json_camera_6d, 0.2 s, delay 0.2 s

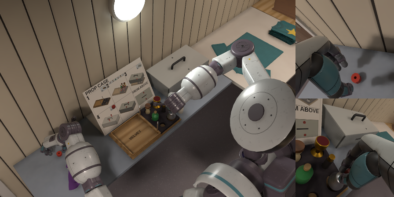R 138 62 1661, 0 60 80, 20 -78 59, 4, tips 22 45 153, 30 67 154, 5 71 155. L -491 281 1529, -2 64 77, 100 -2 5, 46, tips 22 -25 153, 30 -91 154, 6 -91 154. Base. Camera 2230, 0 -64 -77
{"right": {"position": [0.138, 0.062, 1.661], "rotation": [-0.979, -0.160, 0.125, 0.203, -0.783, 0.589], "gripper": 0.004, "thumb": [0.022, 0.045, 0.153], "index": [0.030, 0.067, 0.154], "middle": [0.005, 0.071, 0.155]}, "left": {"position": [-0.491, 0.281, 1.529], "rotation": [-0.047, -0.769, 0.637, 0.999, -0.023, 0.047], "gripper": 0.046, "thumb": [0.022, -0.025, 0.153], "index": [0.030, -0.091, 0.154], "middle": [0.006, -0.091, 0.154]}, "base": [0.000, 0.000, 0.000]}

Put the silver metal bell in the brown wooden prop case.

{"right": {"position": [0.139, 0.068, 1.669], "rotation": [-0.979, -0.160, 0.125, 0.203, -0.782, 0.589], "gripper": 0.000, "thumb": [0.021, 0.055, 0.150], "index": [0.029, 0.063, 0.152], "middle": [0.006, 0.064, 0.151]}, "left": {"position": [-0.491, 0.281, 1.529], "rotation": [-0.047, -0.769, 0.637, 0.999, -0.023, 0.046], "gripper": 0.046, "thumb": [0.022, -0.025, 0.153], "index": [0.030, -0.090, 0.154], "middle": [0.006, -0.091, 0.154]}, "base": [0.000, 0.000, 0.000]}
